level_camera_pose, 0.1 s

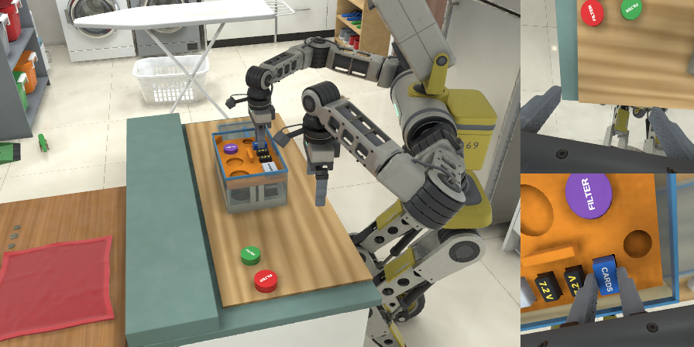R -13 743 1260, 0 100 0, -22 0 97, 25. L 114 621 861, 0 100 0, -7 0 100, 110. Base. Camera 871, -1 56 83, 100 2 0
R497686565500600500478500597025 L529655465500600500493500600110 B500500500

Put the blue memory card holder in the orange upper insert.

R497687565500600500478500597012
